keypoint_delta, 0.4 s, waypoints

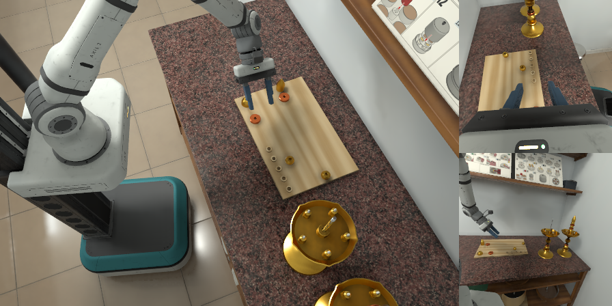R 76 873 606, 20 74 -64, -95 -1 -31, 52. Base. Camera 1060, -2 89 45, 100 2 0

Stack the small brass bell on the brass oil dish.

R467618619497502499496502502 B500500500
